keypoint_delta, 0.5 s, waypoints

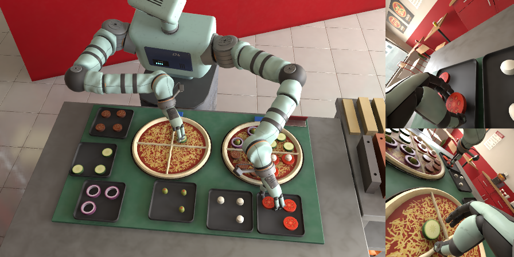R -63 1082 921, 0 100 0, 44 0 -90, 40, tips 12 13 105, 18 65 105, 3 66 106. L 242 1104 646, 0 100 0, -63 0 77, 40, tips 13 -12 105, 18 -65 105, 4 -65 106. Base. Camera 1140, 0 75 66, 100 1 0

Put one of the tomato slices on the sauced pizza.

R413484467490499501509499502t500500500i500500500m500500500 L435465534520499494478499507t500496499i500503500m500502499 B500500500
